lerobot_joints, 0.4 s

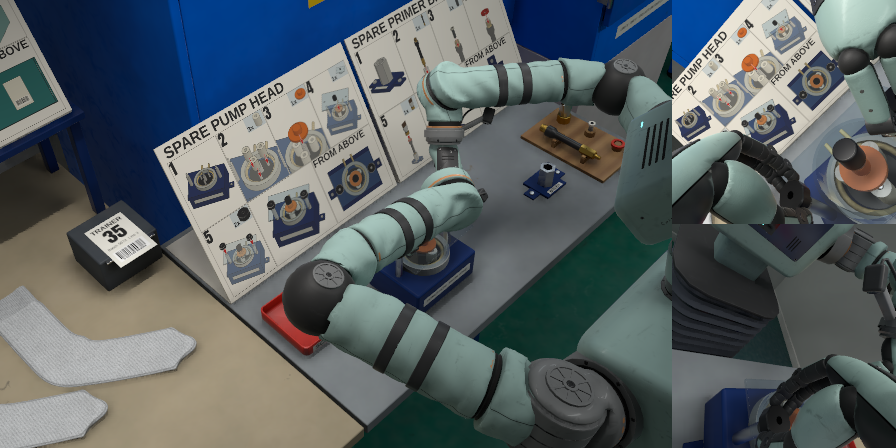R joints 93 46 -71 80 162 -103 -48, 478 -69 131, 0 0 -100, -69 72 1, 23, tips 13 22 104, 20 57 105, 5 58 105. L joints 106 50 -83 119 94 -100 131, 478 52 132, 1 -1 -100, -100 -7 -1, 23, tips 13 -21 105, 21 -56 106, 5 -57 106. Torso joints 227. Base. Camera -151 780 1160, 51 -48 -71, -70 -71 -3
{"right_j1.pos": 93.2, "right_j2.pos": 46.3, "right_j3.pos": -70.8, "right_j4.pos": 80.4, "right_j5.pos": 162.1, "right_j6.pos": -103.3, "right_j7.pos": -48.3, "right_grip.pos": 28, "right_thumb_x.pos": 12.7, "right_thumb_y.pos": 21.7, "right_thumb_z.pos": 104.4, "right_index_x.pos": 20.1, "right_index_y.pos": 56.6, "right_index_z.pos": 105.2, "right_middle_x.pos": 5.0, "right_middle_y.pos": 57.9, "right_middle_z.pos": 105.4, "left_j1.pos": 106.0, "left_j2.pos": 49.9, "left_j3.pos": -83.4, "left_j4.pos": 119.4, "left_j5.pos": 94.4, "left_j6.pos": -100.3, "left_j7.pos": 131.1, "left_grip.pos": 28, "left_thumb_x.pos": 12.9, "left_thumb_y.pos": -21.4, "left_thumb_z.pos": 104.8, "left_index_x.pos": 20.7, "left_index_y.pos": -56.0, "left_index_z.pos": 105.9, "left_middle_x.pos": 5.4, "left_middle_y.pos": -57.1, "left_middle_z.pos": 105.6, "t1.pos": 227.0, "forward.pos": 0.0, "left.pos": 0.0, "turn_left.pos": 0.0}

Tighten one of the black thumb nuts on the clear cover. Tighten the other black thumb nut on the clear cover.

{"right_j1.pos": 90.7, "right_j2.pos": 49.5, "right_j3.pos": -68.0, "right_j4.pos": 85.7, "right_j5.pos": 155.2, "right_j6.pos": -94.7, "right_j7.pos": -40.7, "right_grip.pos": 3, "right_thumb_x.pos": 19.9, "right_thumb_y.pos": 67.8, "right_thumb_z.pos": 74.2, "right_index_x.pos": 16.9, "right_index_y.pos": 30.8, "right_index_z.pos": 93.9, "right_middle_x.pos": 4.0, "right_middle_y.pos": 34.1, "right_middle_z.pos": 91.8, "left_j1.pos": 101.4, "left_j2.pos": 52.9, "left_j3.pos": -79.2, "left_j4.pos": 120.8, "left_j5.pos": 90.1, "left_j6.pos": -93.9, "left_j7.pos": 115.8, "left_grip.pos": 4, "left_thumb_x.pos": 18.8, "left_thumb_y.pos": -62.8, "left_thumb_z.pos": 81.7, "left_index_x.pos": 16.8, "left_index_y.pos": -33.3, "left_index_z.pos": 95.9, "left_middle_x.pos": 4.7, "left_middle_y.pos": -36.0, "left_middle_z.pos": 95.0, "t1.pos": 227.1, "forward.pos": 0.0, "left.pos": 0.0, "turn_left.pos": 0.0}
